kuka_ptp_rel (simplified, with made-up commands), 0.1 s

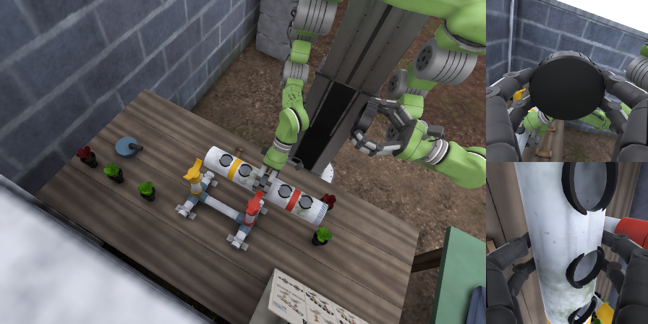R joints -17 -42 74 82 22 -102 49, 503 -109 954, 53 -1 -85, 85 -2 53, 72, tips 19 -44 146, 18 44 146, -18 44 146, -18 -44 146. L joints 19 -21 84 74 150 -129 110, 407 57 1315, 0 -100 0, -96 0 26, 75, tips 19 46 146, 18 -45 147, -18 -45 147, -18 45 146. Torso joints 737. Base. Camera 927 -50 1825, -47 -16 -87, -46 88 8

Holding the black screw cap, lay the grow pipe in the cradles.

R: PTP_REL {A1 -0.05, A2 0.19, A3 -0.02, A4 -0.20, A5 -0.03, A6 -0.02, A7 0.04}
R: GRIP(56.9)
L: PTP_REL {A1 0.04, A2 0.17, A3 -0.08, A4 -0.21, A5 0.06, A6 -0.06, A7 -0.03}
L: GRIP(60.2)
